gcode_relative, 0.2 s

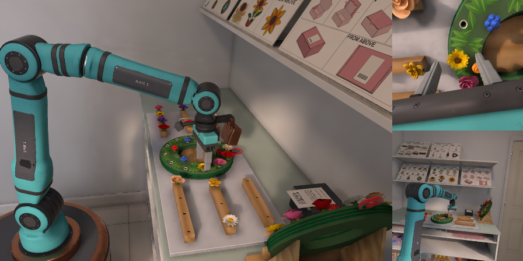R 677 -50 917, 0 0 -100, -33 94 0, 62. Base. Camera 629 -953 1499, 2 89 -46, 100 0 4

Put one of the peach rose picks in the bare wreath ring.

G91 G1 X-15.0 Y-14.4 Z9.1 A0.1 B0.0 C-8.3 S66.2
